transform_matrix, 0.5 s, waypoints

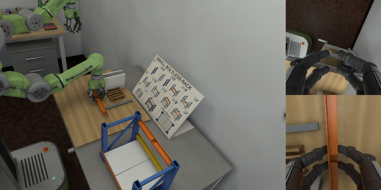R 486 -90 62, 0 0 -100, -100 5 0, 12, tips 18 -15 146, 18 13 146, -18 14 146, -18 -14 146. L 521 418 249, 0 -1 -100, 96 28 0, 14, tips 18 15 147, 18 -15 147, -18 -15 147, -18 15 146. Base. Camera 178 -913 872, 46 60 -65, 85 -51 13
right matrix: -0.047 -0.999 0.003 0.486 -0.999 0.047 0.001 -0.090 -0.001 -0.002 -1.000 0.062; gripper: 0.012; thumb: 0.018 -0.015 0.146; index: 0.018 0.013 0.146; middle: -0.018 0.014 0.146; ring: -0.018 -0.014 0.146
left matrix: -0.283 0.959 0.001 0.521 0.959 0.283 -0.006 0.418 -0.006 0.000 -1.000 0.249; gripper: 0.014; thumb: 0.018 0.015 0.147; index: 0.018 -0.015 0.147; middle: -0.018 -0.015 0.147; ring: -0.018 0.015 0.146
base: 0.000 0.000 0.000

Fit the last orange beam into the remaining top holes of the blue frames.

right matrix: -0.519 -0.855 -0.003 0.464 -0.855 0.519 -0.002 -0.218 0.003 0.002 -1.000 0.174; gripper: 0.000; thumb: 0.018 0.008 0.134; index: 0.018 -0.020 0.126; middle: -0.018 -0.018 0.127; ring: -0.018 0.018 0.128
left matrix: -0.283 0.959 0.002 0.521 0.959 0.283 -0.005 0.418 -0.005 0.000 -1.000 0.250; ring: -0.018 0.015 0.147
